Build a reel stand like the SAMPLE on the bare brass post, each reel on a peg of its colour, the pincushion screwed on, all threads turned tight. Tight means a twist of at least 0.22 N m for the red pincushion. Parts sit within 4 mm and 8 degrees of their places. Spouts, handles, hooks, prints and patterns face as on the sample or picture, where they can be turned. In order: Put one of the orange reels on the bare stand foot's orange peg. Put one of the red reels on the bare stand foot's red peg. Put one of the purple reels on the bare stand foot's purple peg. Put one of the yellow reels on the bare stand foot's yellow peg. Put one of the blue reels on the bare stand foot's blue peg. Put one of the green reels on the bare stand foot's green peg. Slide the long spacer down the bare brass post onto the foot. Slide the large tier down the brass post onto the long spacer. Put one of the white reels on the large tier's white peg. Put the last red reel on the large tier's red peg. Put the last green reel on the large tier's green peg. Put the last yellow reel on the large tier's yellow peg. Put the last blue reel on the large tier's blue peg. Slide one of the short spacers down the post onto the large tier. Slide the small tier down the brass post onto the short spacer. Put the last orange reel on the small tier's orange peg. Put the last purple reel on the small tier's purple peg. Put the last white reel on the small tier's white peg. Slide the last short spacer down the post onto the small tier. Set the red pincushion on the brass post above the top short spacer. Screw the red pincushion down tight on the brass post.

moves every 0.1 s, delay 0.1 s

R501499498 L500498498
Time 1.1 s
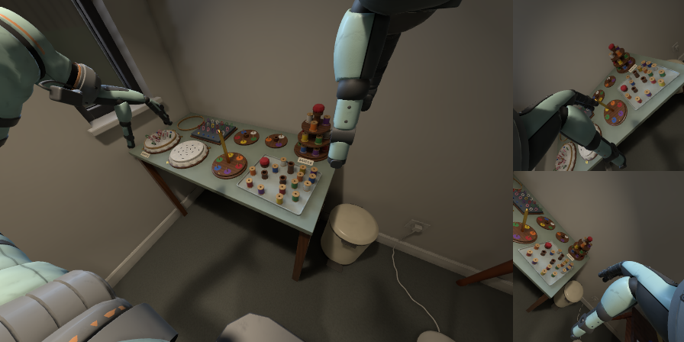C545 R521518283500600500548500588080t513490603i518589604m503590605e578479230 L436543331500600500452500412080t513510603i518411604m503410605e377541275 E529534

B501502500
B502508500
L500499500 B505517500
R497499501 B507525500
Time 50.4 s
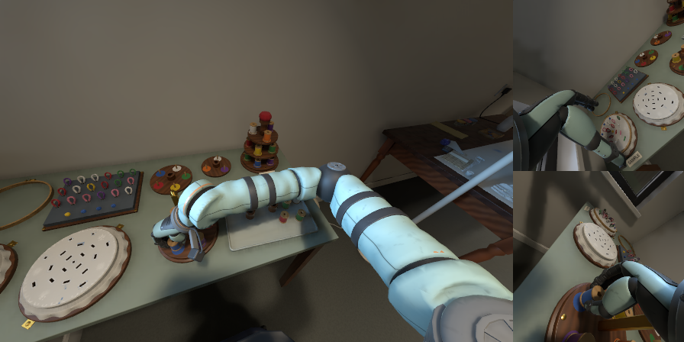C545 R458610291500600501400500505018t513522604i520553605m505555605e553567312 L380541240500600499533499406080t513510603i518411604m503410605e383538158 E480531

R501504499
R501504499t501510498i499495499m500495499
R501504500t500502500i500499500m500499500
R501503500t500499500i500501500m500501500
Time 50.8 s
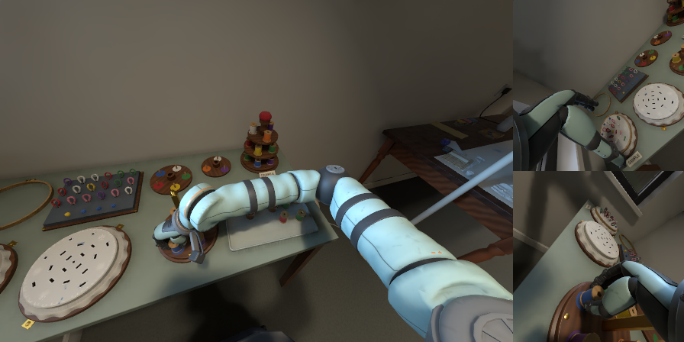C545 R458613291500600501400500505019t513522605i520553606m505555606e553568312 L380541240500600499533499406080t513510603i518411604m503410605e383538158 E480531

R501501499t500499500i500501500
Rt500499500i500502500m500502500
Rt500498500i500503500m500503500
Rt500493500i500509500m500507500
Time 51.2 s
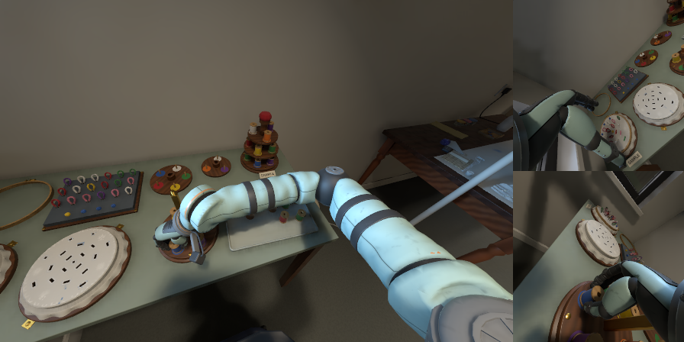C545 R458614291500600501400500505023t513520605i521555606m505557606e553569311 L380541240500600499533499406080t513510603i518411604m503410605e383538158 E480531

Rt500492500i500510500m500508500
Rt500495500
Ri499503500
hold
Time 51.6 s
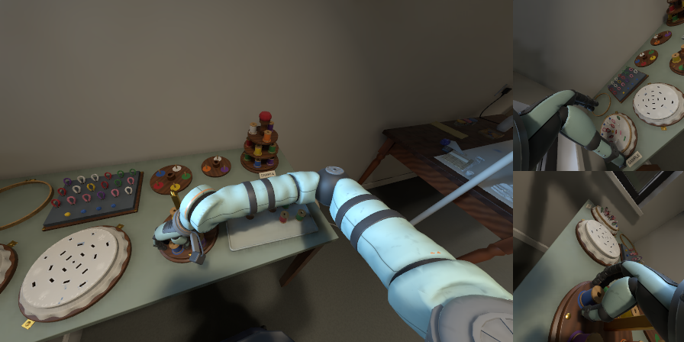C545 R458614291500600501400500505040t512513605i520565606m505566606e553569311 L380541240500600499533499406080t513510603i518411604m503410605e383538158 E480531

R502497500
R502492500500501500500
R503484499
R507475499500502500500
R515471500500503500500
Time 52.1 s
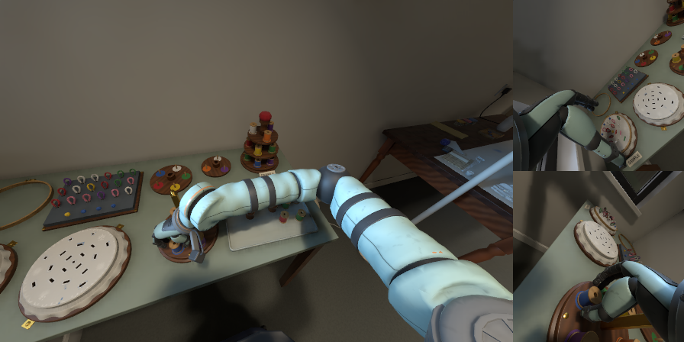C545 R459609291500600501400500506040t512513605i520565606m505566606e554565313 L380541240500600499533499406080t513510603i518411604m503410605e383538158 E480531

R525473502500504500500
R535480507500505500500
R543487513499506500500
R548495518499506500500
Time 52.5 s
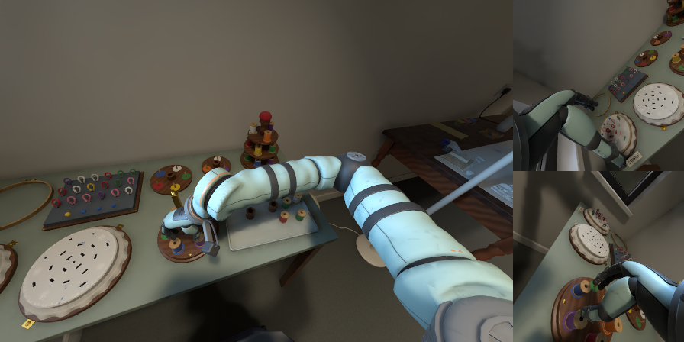C545 R471599294499600501401499513040t512513605i520565606m505566606e568558314 L380541240500600500533499406080t513510603i518411604m503410605e383538158 E480531

R548500521500507500500
R547503523500507499500
R546504525500507499500
R546505525500507500500
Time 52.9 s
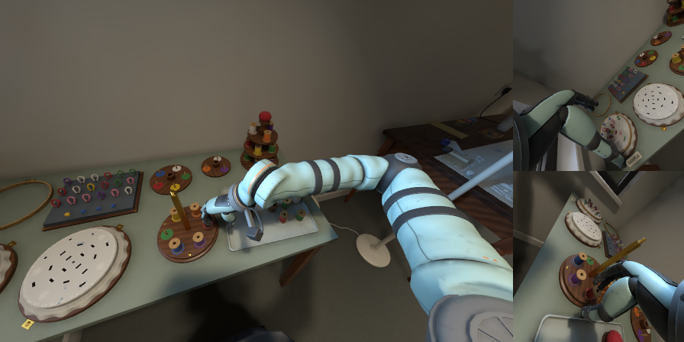C545 R491600304499600500403499523040t512513605i520565606m505566606e591554308 L380541240500600500533499406080t513510603i518411604m503410605e383538158 E480531

R545506526500507500500
R544507526500507499500
R544507527500507499500
R543508527500506500500
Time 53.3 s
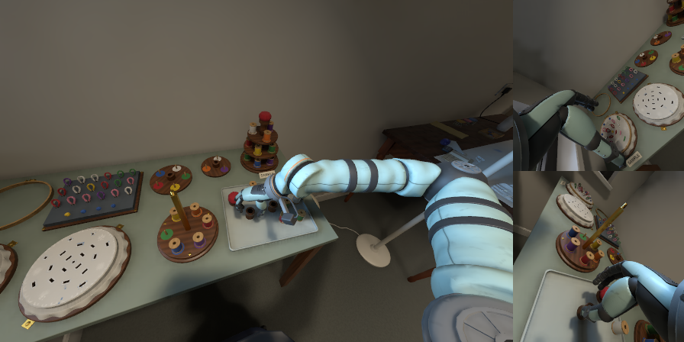C545 R509602314499600500405499532040t512513605i520565606m505566606e604550300 L380540240500600500533499406080t513510603i518411604m503410605e382538158 E480531

R543509526500505500500
R542509526500505499500
R540509526500504499500
R534508521500502500500
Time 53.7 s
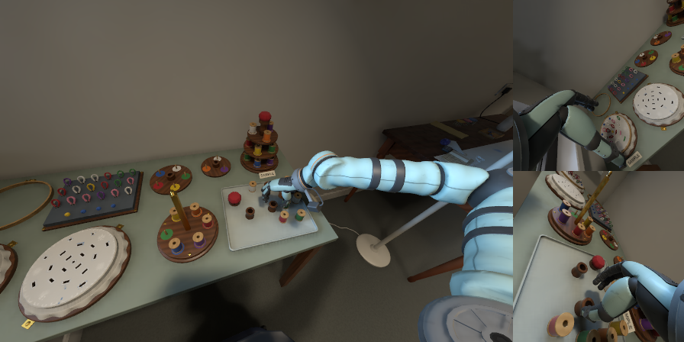C545 R529607328500600500409500541040t512513605i520565606m505566606e616543289 L380540240500600500533499406080t513510603i518411604m503410605e382538158 E480531

R522506513501502500500
R512503507
hold
hold
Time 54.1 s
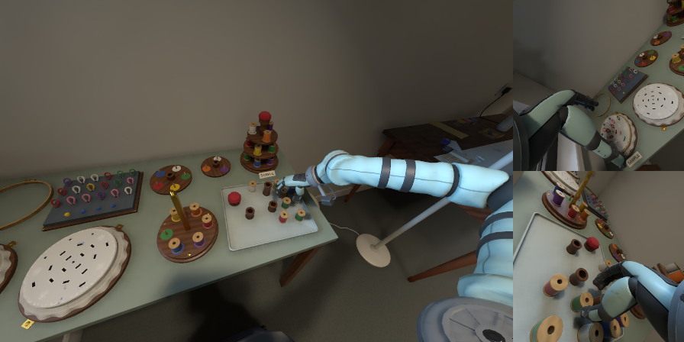C545 R538610333499600500410499543040t512513605i520565606m505566606e618542287 L380540240500600499533499406080t513510603i518411604m503410605e382538158 E480531

hold
hold
R500505499
R500511499t500504500i500496500m500496500
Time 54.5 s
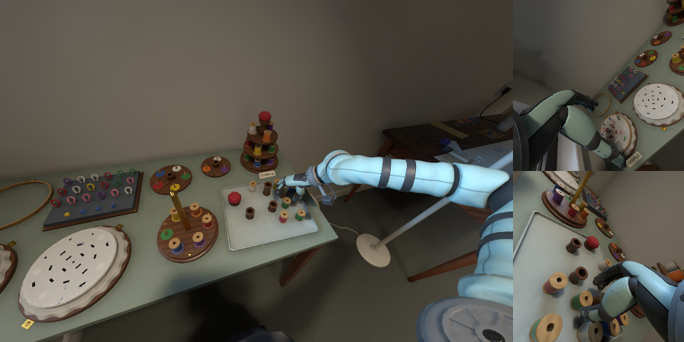C545 R538610333500600501410499543040t512513605i520565606m505566606e618542287 L380540240500600499533499406080t513510603i518411604m503410605e382538158 E480531

R500513499499500500500t500506500i500494500m500494500
R500512498t500506500i500494500m500494500
R500509499t500506500i500494500m500494500
R500505499t500505500i500493500m500494500
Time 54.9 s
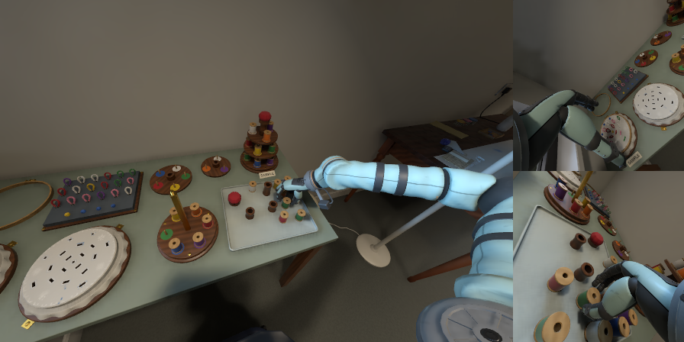C545 R538616333500600499410500543030t512518605i520560606m505561606e617546288 L380540240500600499533499406080t513510603i518411604m503410605e382538158 E480531

R501502499t500505500i500493500m500494500
Rt500501499i500497499m500494499
Rt501505499i500497499m500498499
Rt501513497i499495498m500496498
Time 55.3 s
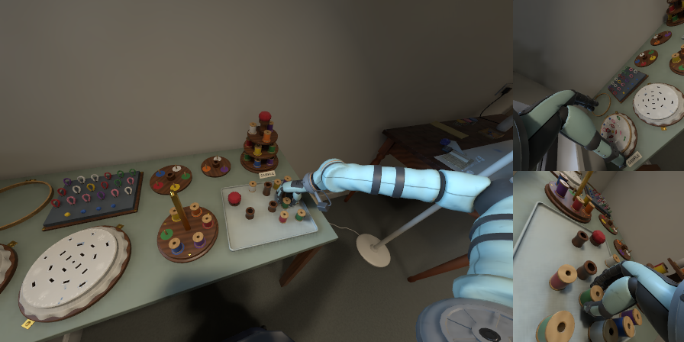C545 R538618333500600500410500543022t512520605i520555606m505555606e617547288 L380540240500600499533499406080t513510603i518411604m503410605e382538158 E480531

Rt502519495i499492498m500494497
Rm500493497
R500498499t502518495i499490497m500492497
R500494499
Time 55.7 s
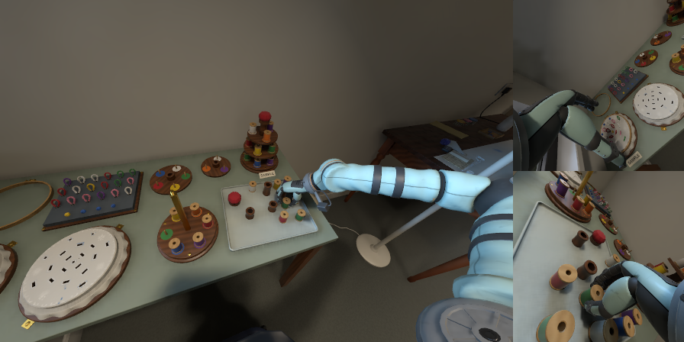C545 R538618333500600500410500543019t513522605i520555606m506554605e617547288 L380540240500600499533499406080t513510603i518411604m503410605e382538158 E480531

R499488498500501499500m499492497
R494476495500502499500
R487465491500503500500
R479459486500505501500
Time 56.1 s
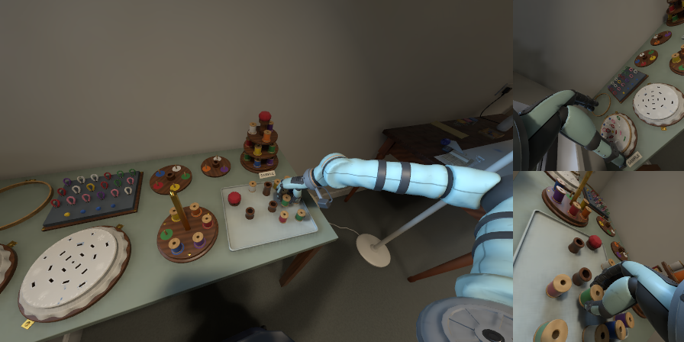C545 R535608331500600500411501546019t512522605i521554606m505554605e617542288 L380540240500600499533499406080t513510603i518411604m503410605e382538158 E480531

R473458482500506500500
R469460480500506500500
R466463478500507500500
R464465478500508501500
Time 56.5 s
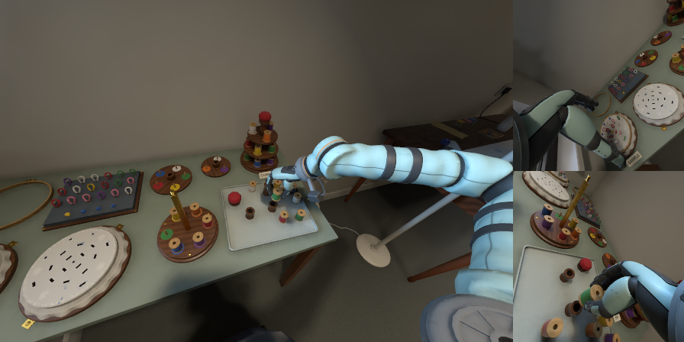C545 R523593324501600500415501553019t512522605i521554606m505554605e614539291 L380541240500600499533499406080t513510603i518411604m503410605e382538158 E480531

R463467478499508501500
R461469477499508500500
R460471477500508500500
R459473477500508501500
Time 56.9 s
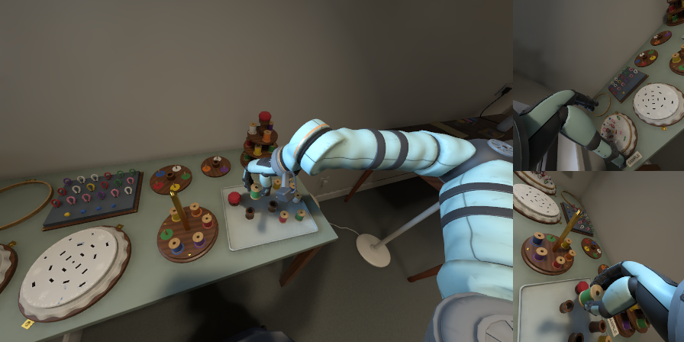C545 R506579314501600500422501563019t512522605i521554606m505554605e601538302 L380540240500600499533499406080t513510603i518411604m503410605e382538158 E480531

R457475477500508501500
R455478478500508500500
R454481480500508500500
R452487481500508501500
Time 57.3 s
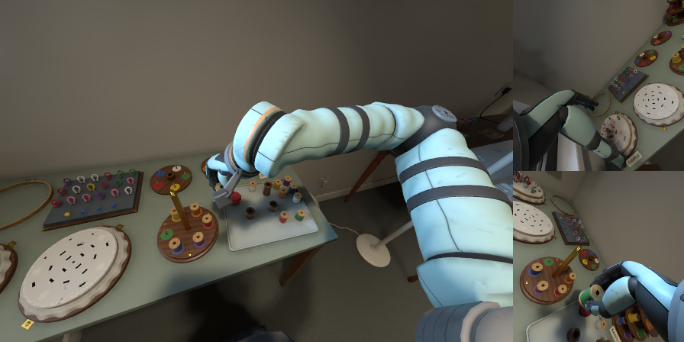C545 R484568303501600500432501573019t512522605i521554606m505554605e570528313 L380541240500600499533499406080t513510603i518411604m503410605e383538158 E480531

R451493483500508501500
R451502487500508501500
R452513491500508501500
R458525496500508501500
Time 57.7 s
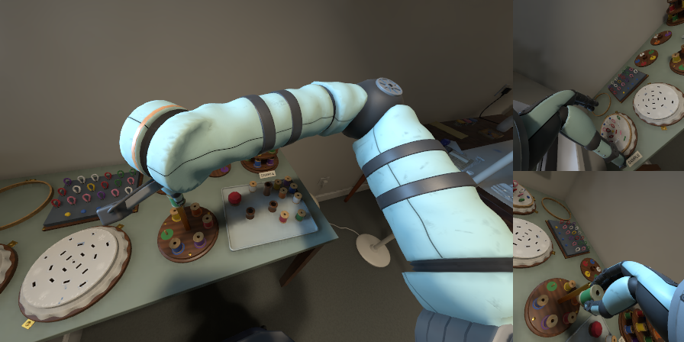C545 R464568298501600500440501580019t512522605i521554606m505554605e549523313 L380541240500600499533499406080t513510603i518411604m503410605e383538158 E480531

R466535502500508502500
R475544506500507502500
R483549508500506501500
R490549507500505501500
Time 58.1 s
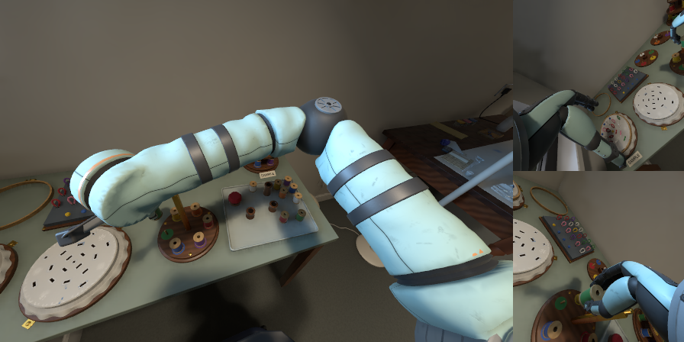C545 R449588299501600500450501587019t512522605i521554606m505554605e529534309 L380541240500600499533499406080t513510603i518411604m503410605e383538158 E480531

R496546505500503501500
R499536503500502501500
R501524501500502501500
R502512500
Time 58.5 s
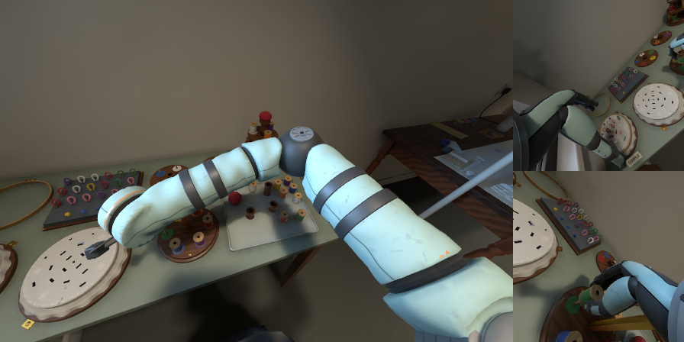C545 R447603301501600500454500589019t512522605i521554606m505554605e526543309 L380540240500600499533499406080t513510603i518411604m503410605e383538158 E480531

R502503500
Rt503518495i497489497m500494498
hold
hold
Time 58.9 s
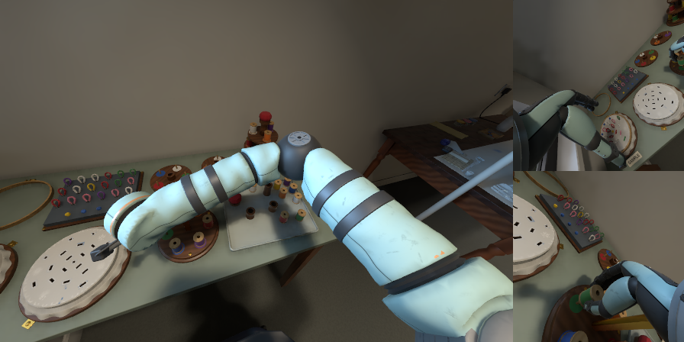C545 R447606301500600500454500589019t513522605i520555606m505554605e526546309 L380541240500600499533499406080t513510603i518411604m503410605e383538158 E480531

hold
R502499500
R503501500
R503503500
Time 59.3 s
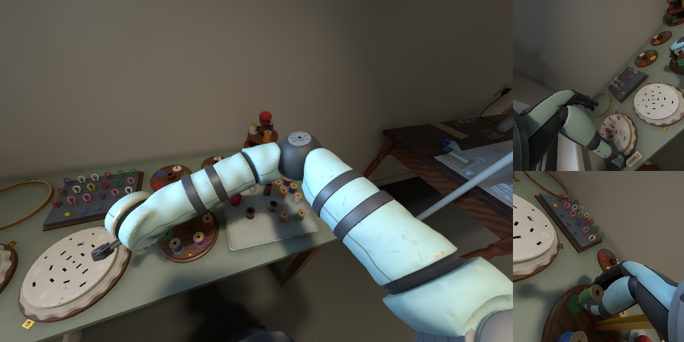C545 R448606301500600500454500589019t513522605i520555606m505554605e526546309 L380541240500600499533499406080t513510603i518411604m503410605e383538158 E480531

R502503500
R501504500
R501504499
R501504499
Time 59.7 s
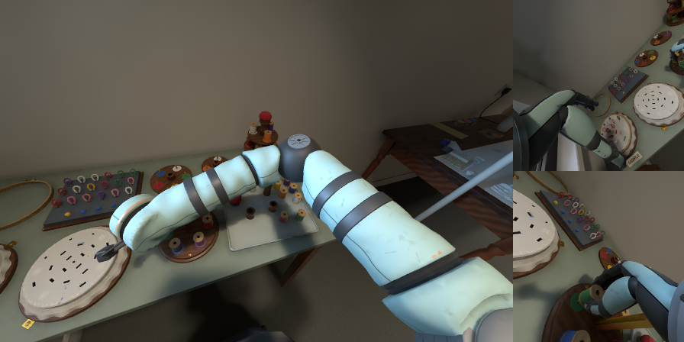C545 R448608301500600500454500589019t513522605i520555606m505554605e527547309 L380541240500600499533499406080t513510603i518411604m503410605e383538158 E480531

R501504499
R501504500
R501504500
R502504499
